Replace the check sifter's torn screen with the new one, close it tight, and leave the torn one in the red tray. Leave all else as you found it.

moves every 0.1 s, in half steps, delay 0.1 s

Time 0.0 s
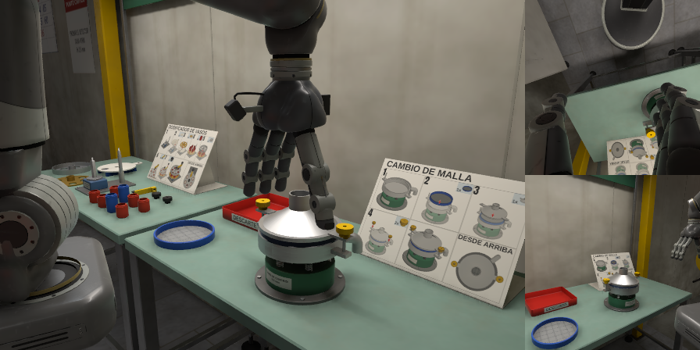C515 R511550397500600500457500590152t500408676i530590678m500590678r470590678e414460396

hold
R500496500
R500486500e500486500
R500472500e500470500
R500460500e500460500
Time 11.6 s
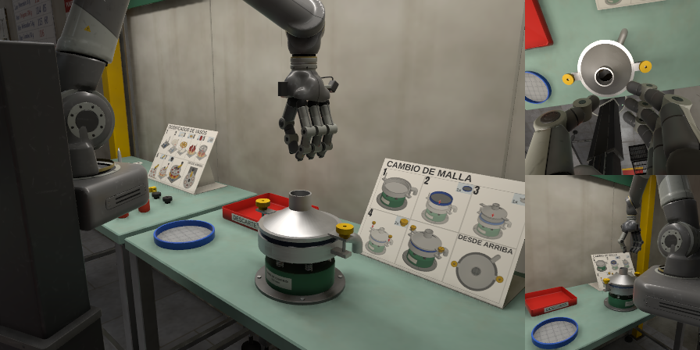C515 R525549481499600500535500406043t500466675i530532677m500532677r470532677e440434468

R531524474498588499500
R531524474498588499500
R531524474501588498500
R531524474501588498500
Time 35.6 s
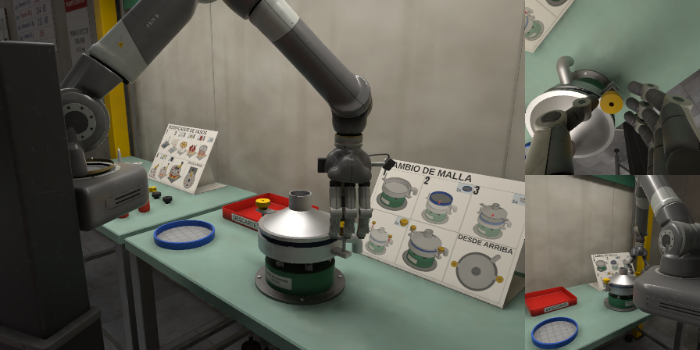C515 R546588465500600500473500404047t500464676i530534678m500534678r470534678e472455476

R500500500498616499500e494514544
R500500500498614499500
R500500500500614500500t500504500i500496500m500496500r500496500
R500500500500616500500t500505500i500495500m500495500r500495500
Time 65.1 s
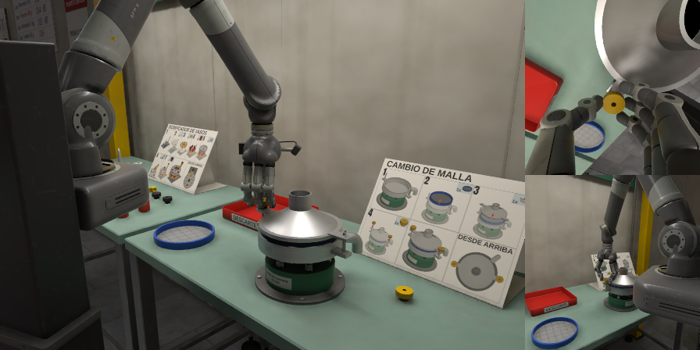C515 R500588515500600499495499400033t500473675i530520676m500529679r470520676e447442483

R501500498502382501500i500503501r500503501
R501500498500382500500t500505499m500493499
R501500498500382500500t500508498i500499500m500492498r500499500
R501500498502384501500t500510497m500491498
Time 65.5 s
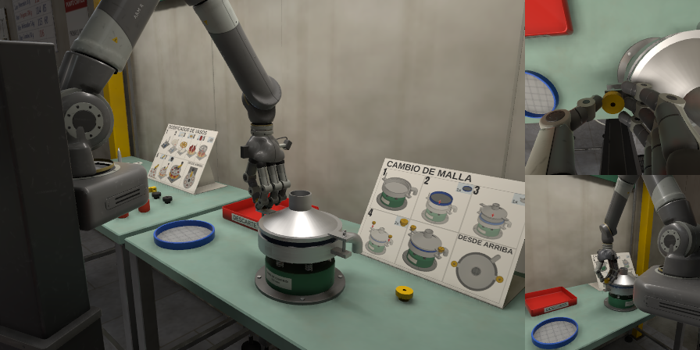C515 R500588515500600499576500435034t500471676i530523677m500528678r470523677e451442477

R501500498502386501500e524502466
R503500499500388500500t500509498m500492498
R503500499500390500500t500507498
R502500501500390500500m500493498
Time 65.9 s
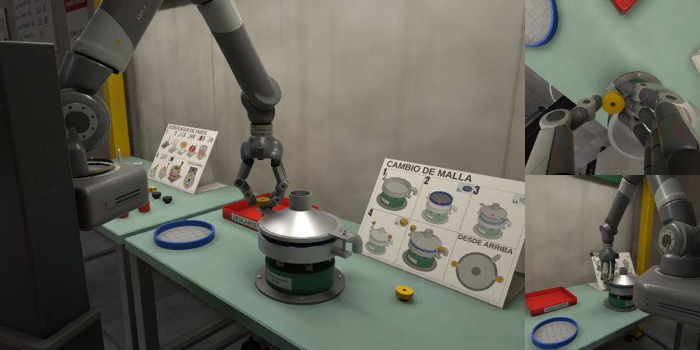C515 R500588515500600500599500516033t500472675i530522677m500528678r470522677e456442471

R502500501500388500500t500506498i500501500r500501500
R502500501500390500500e525506468
R502500501500390500500t500505499
R502500501499388502500t500506498
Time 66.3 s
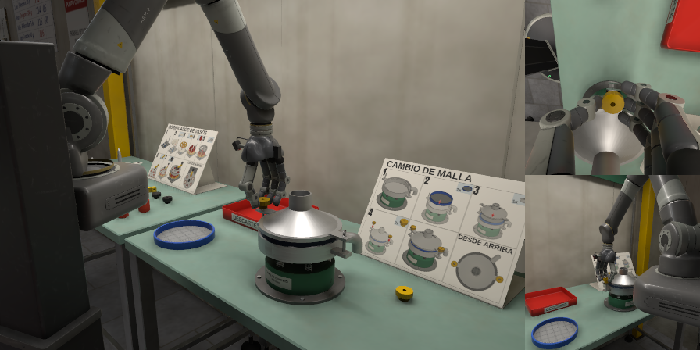C515 R500588515500600500553500585033t500471676i530522677m500528678r470522677e461443464

R502500501499388502500t500508498i500499500r500499500
R502500501500390500500
R499500502502390501500m500492498
R499500502500390500500t500507498m500493499
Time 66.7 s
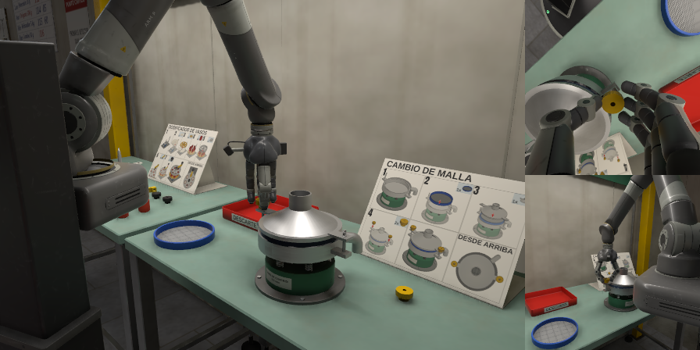C515 R500588514500600500470500595033t500472676i530522677m500528678r470522677e465445458

R499500502500390500500t500503499m500497499e524514470
R499500502500394500500t500499500i500501500m500501500r500501500
R499500502500452500500t500498500i500503500m500502500r500503500
R499500502500538500500t500497500i500504500m500503500r500504500
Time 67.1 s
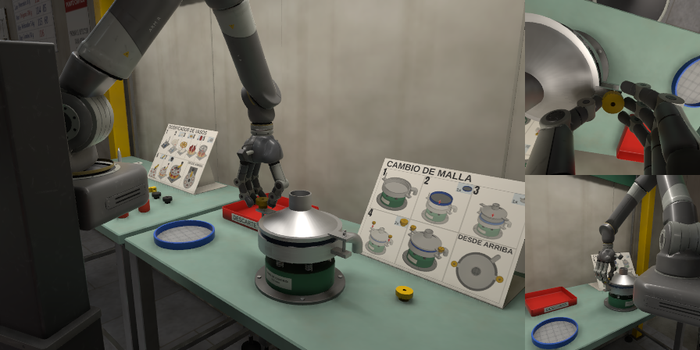C515 R500588515500600500412500547036t500471676i530522677m500529678r470522677e469448454

R499500502500592500500t500496500i500505500m500504500r500505500
R498500499500610500500t500493500i500509501m500505500r500509501
R499500497500610500500t500493500m500503500
R500500500500610500500t500496500i500506501r500506501e482492524
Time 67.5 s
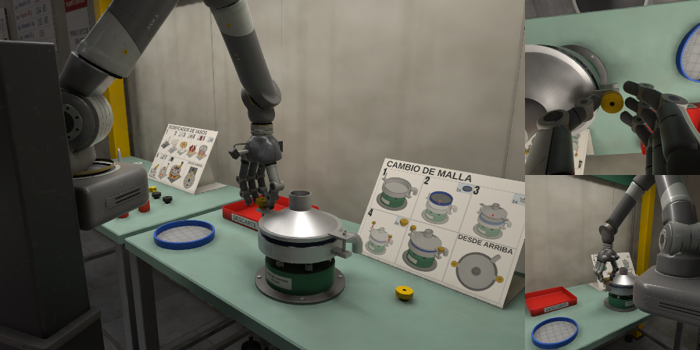C515 R500588515500600500461500592045t500466676i530529677m500534679r470529677e464445460

R500500500500612500500t500499500
R500500500500612500500i500502500r500502500
R500498500500610500500t500501500
R500498500500608500500
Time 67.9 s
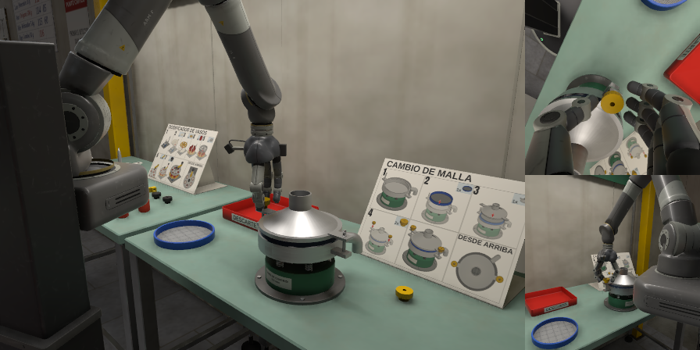C515 R500588515500600500545500589048t500463676i530533678m500534679r470533678e460443466

R500500500500610500500
R500500500500610500500
R500500500500610500500e483496520
R498500499500610500500
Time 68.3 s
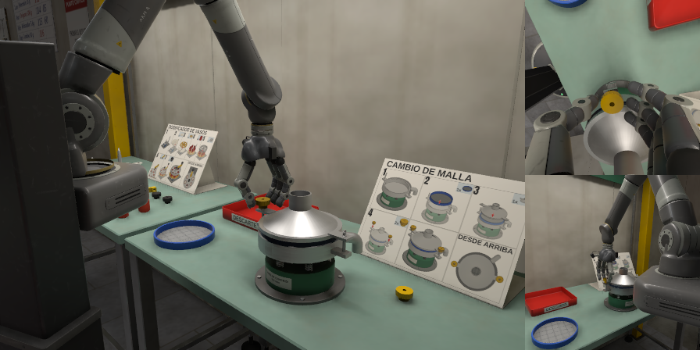C515 R500588515500600500597500526048t500463676i530534678m500534679r470534678e456442471

R501500498500610500500
R500500500500610500500
R499500502500610500500
R500500500498612499500
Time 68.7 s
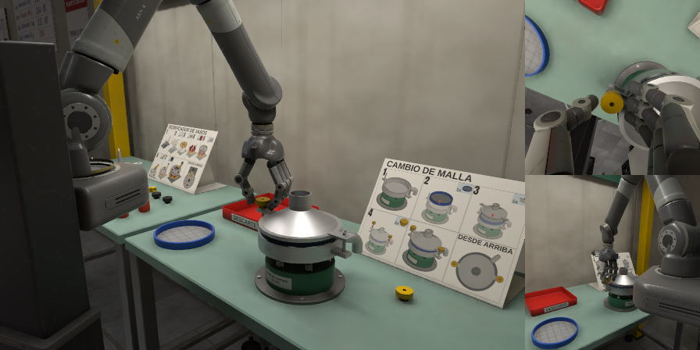C515 R500588515500600500582501443048t500464676i530534678m500534679r470534678e451442477

R500500500498614499500e481500526
R500500500500614500500
R500500500500616500500
R498500499500616500500
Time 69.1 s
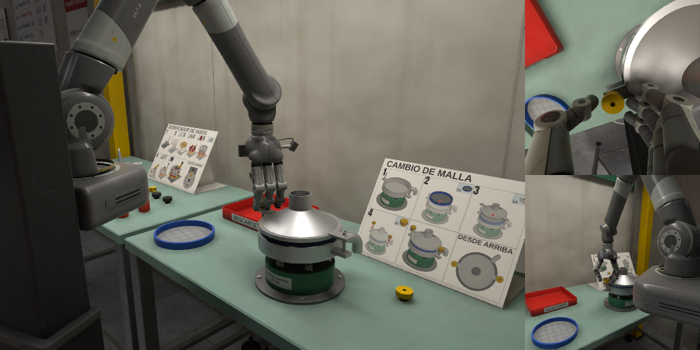C515 R500588515499600500509500400048t500464676i530534678m500534679r470534678e447442483

R497500501498616499500t500501500i500499500m500497499r500499500
R500500500498616499500t500505500i500495500m500494499r500495500e478504529
R502500501500614500500m500494500
R501500498500578500500t500505500
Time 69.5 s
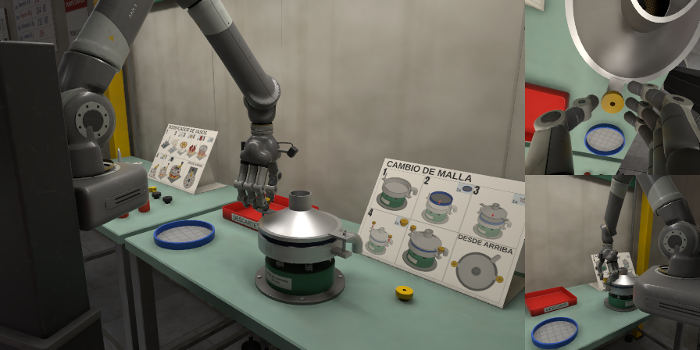C515 R500588515500600500427500431042t500466676i530532678m500531678r470532678e442443489

R500500500498532499500t500505500i500496500m500496500r500496500
Rt500501500i500500501m500499500r500500501
R500500500t500508498i500497499m500496499r500497499
R500500500500496500500t500518494i500492498m500490497r500492498
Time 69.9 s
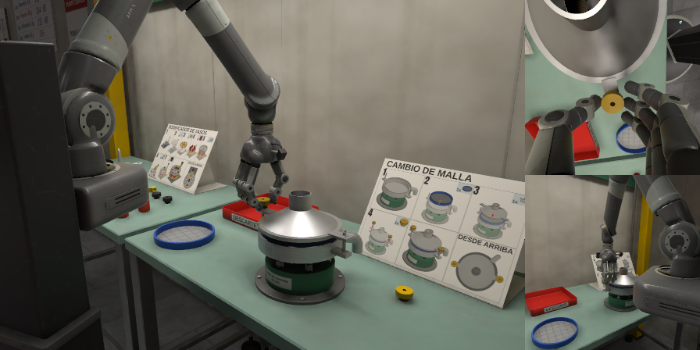C515 R500588515500600500412500452036t500470676i530529678m500529678r470528678e441444491

R500500500500462500500t500521492i500489496m500488496r500489496
R498500499500416500500t500515494i500493498m500489497r500493498
R497498497500390500500t500514496i500496500m500486497r500496500
R497498497502382501500t500511497i500499501m500486497r500499501
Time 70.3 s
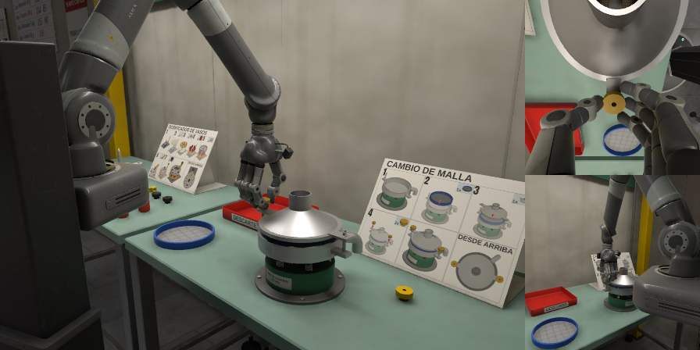C515 R501588515500600500440500420032t500474674i530519675m500529678r470519675e444443488

R497498497502382501500t500511497i500500501m500487497r500500501e527492462
R499498496500382500500t500510497i500501500m500488497r500501500
R501500498500382500500
R501500498502382501500t500510497m500489497
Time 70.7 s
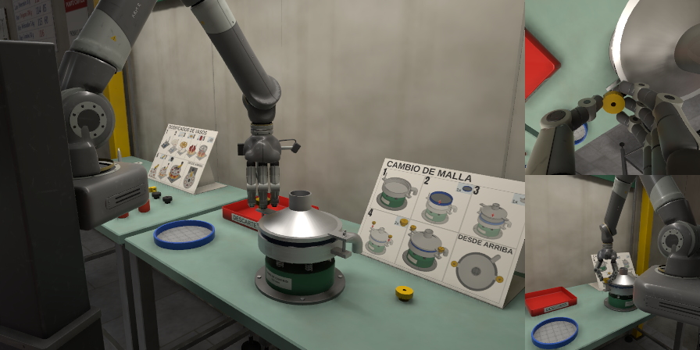C515 R500588515500600499524499403033t500473675i530519676m500529678r470519676e449442481

R501498496502382501500t500511497m500488497
R503498499500386500500
R503500499500388500500e523502467
R503500499502388501500t500511497
